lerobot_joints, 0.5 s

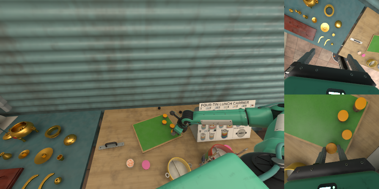R joints 52 75 -91 112 -120 48 14, 448 -396 72, 19 12 -98, 55 -84 1, 37. L joints -27 131 26 100 125 -77 25, 549 403 501, 0 0 -100, 0 -100 0, 110. Torso joints 787. Base. Head -20 40. Camera 135 -29 787, 72 -26 -65, -34 -94 0
{"right_j1.pos": 52.2, "right_j2.pos": 74.6, "right_j3.pos": -91.2, "right_j4.pos": 112.4, "right_j5.pos": -120.2, "right_j6.pos": 47.6, "right_j7.pos": 14.1, "right_grip.pos": 33, "left_j1.pos": -26.8, "left_j2.pos": 131.4, "left_j3.pos": 25.9, "left_j4.pos": 100.3, "left_j5.pos": 125.0, "left_j6.pos": -77.4, "left_j7.pos": 25.4, "left_grip.pos": 100, "t1.pos": 786.6, "forward.pos": 0.0, "left.pos": 0.0, "turn_left.pos": 0.0, "pan.pos": -20.0, "tilt.pos": 40.1}

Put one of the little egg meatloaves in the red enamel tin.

{"right_j1.pos": 51.6, "right_j2.pos": 94.0, "right_j3.pos": -89.4, "right_j4.pos": 126.9, "right_j5.pos": -115.5, "right_j6.pos": 46.2, "right_j7.pos": 8.2, "right_grip.pos": 26, "left_j1.pos": -26.9, "left_j2.pos": 131.4, "left_j3.pos": 25.9, "left_j4.pos": 100.2, "left_j5.pos": 125.0, "left_j6.pos": -77.4, "left_j7.pos": 25.4, "left_grip.pos": 100, "t1.pos": 786.6, "forward.pos": 0.0, "left.pos": 0.1, "turn_left.pos": 0.0, "pan.pos": -19.9, "tilt.pos": 40.1}
